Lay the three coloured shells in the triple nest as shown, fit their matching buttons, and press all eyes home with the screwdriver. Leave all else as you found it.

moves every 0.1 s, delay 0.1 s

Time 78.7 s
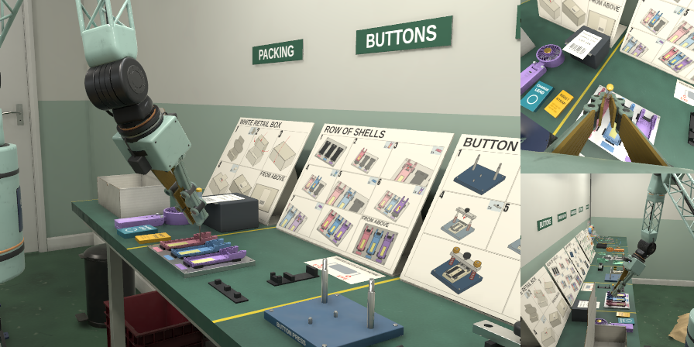C509 R466564538535581547579501439011e410382519

hold
hold
R501499500
R501494500
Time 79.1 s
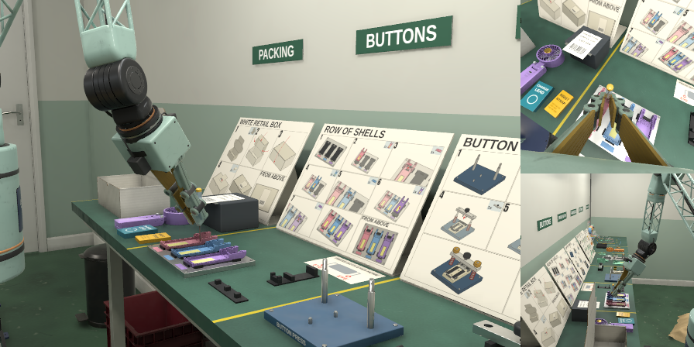C509 R466564538535581547579501439011e410382519

R500489501
R500488500500501500500
R504492494500507500500
R508498487500513500500
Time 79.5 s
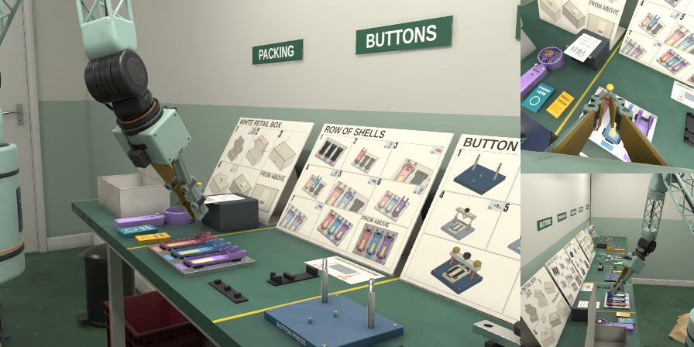C509 R466560538535582546579501438011e408379521

R510500480500518500500
R510500479500521500500
R507499485500516499500
R504501493499508499500
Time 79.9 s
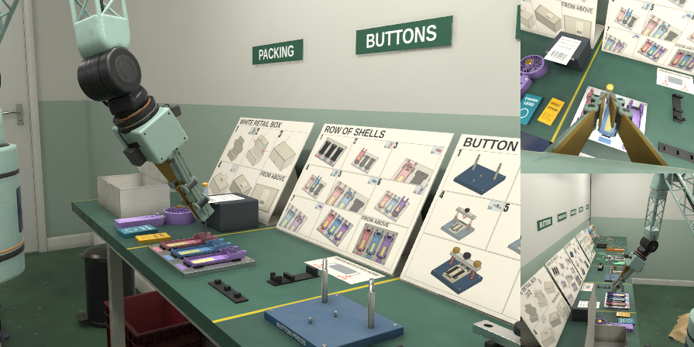C509 R470560531544582537562502422011e406378520

R501504498
R500506500
R500507500
R500508500
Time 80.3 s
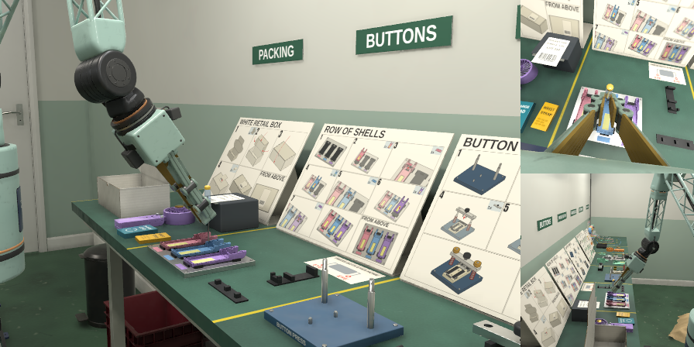C509 R471561529547581533556501417011e406378520

R500507500
R500504500
R500502500
R500502500
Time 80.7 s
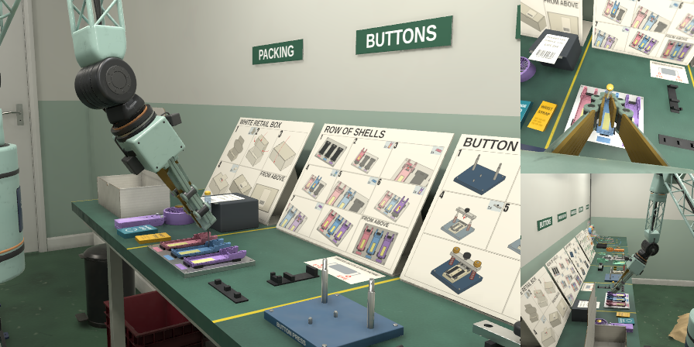C509 R471564529547581534556501417011e408381519

R500503500
hold
hold
R500500500499500501500
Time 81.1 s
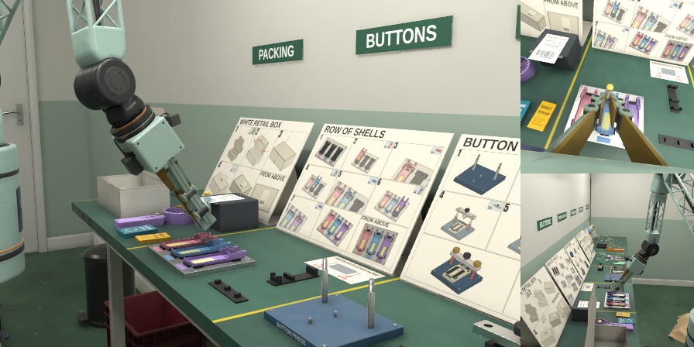C509 R471564529548581534556501417011e408381518

R501496499
R504496494
R507498488
R507500488
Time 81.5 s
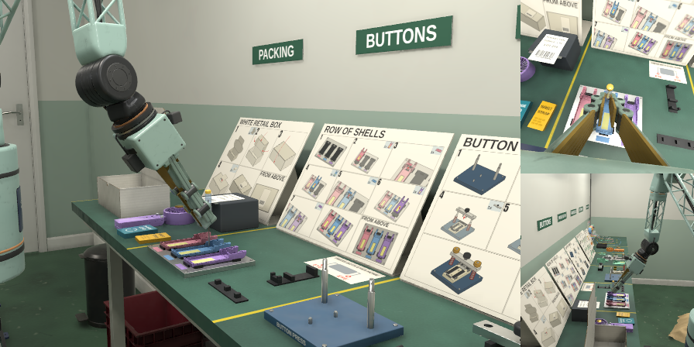C509 R471563528547582533556501417011e407380519

R505500491
R502500496
R501502498
R500502500
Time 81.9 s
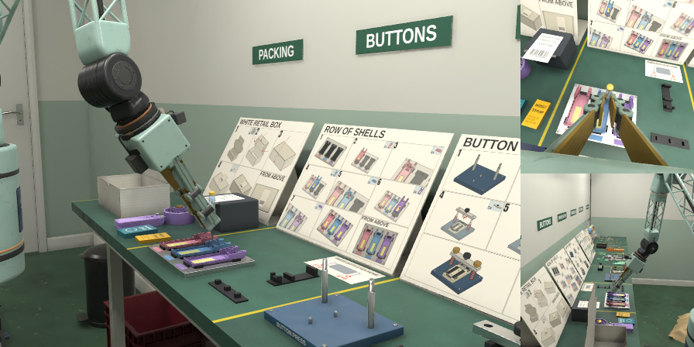C509 R473563524547582534557501418011e407381518

R500503500
R500503500
hold
R500503500
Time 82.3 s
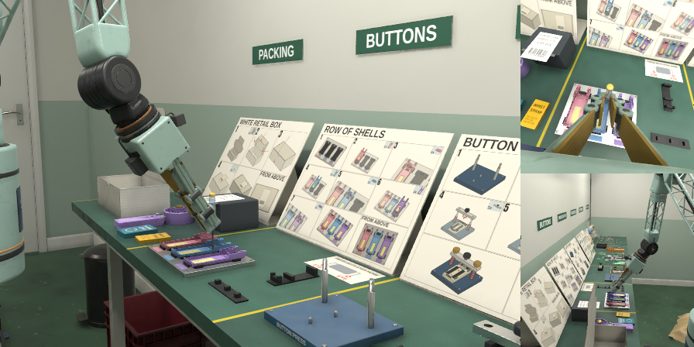C509 R473564524547582533556501417011e408382517

hold
hold
R500499500
R500494500
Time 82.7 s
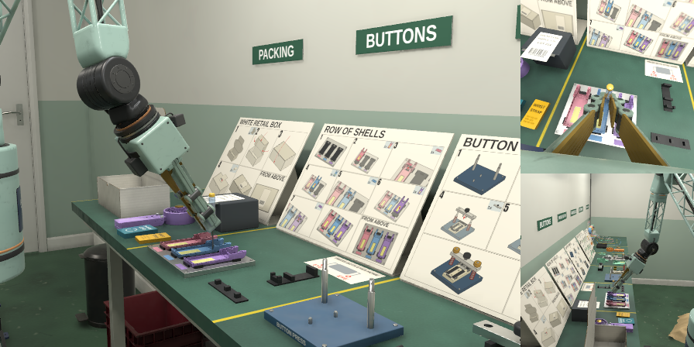C509 R473564524547581533556501417011e408382517

R500489500
R501488499
R504492493501504500500
R509498486501508500500
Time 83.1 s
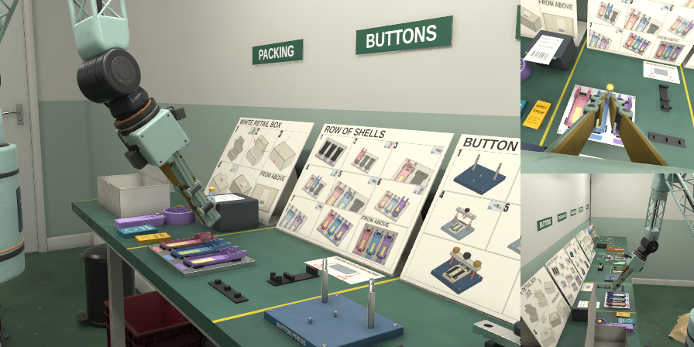C509 R473560524547582533556501417011e406379519

R512500480500510499500
R513500478499511499500
R508500484499509500500
R504501493
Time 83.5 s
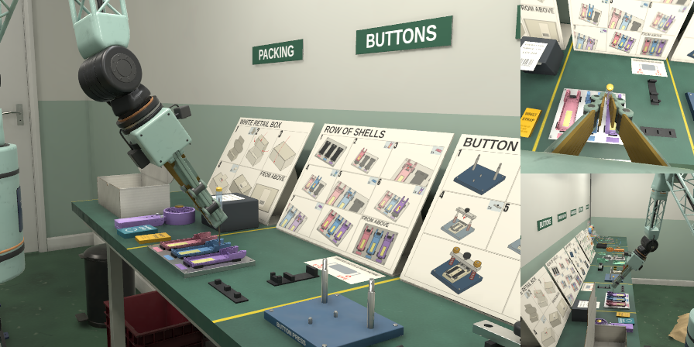C509 R478560517551581528545502411011e405379518

R501504499
R500507501
R500508500
R500507500
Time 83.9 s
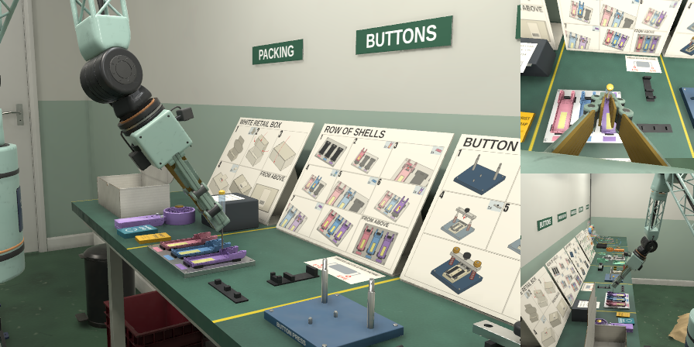C509 R479561515552582525542501409011e406380518

R500505500
R500504500
R500503500
R500502500
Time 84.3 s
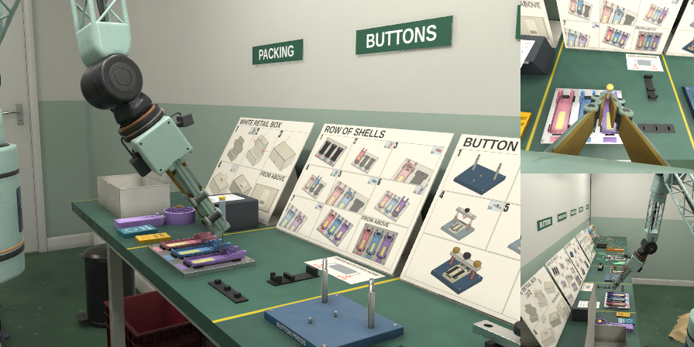C509 R479564515552582525542501409011e408382517

R500503500
hold
hold
hold
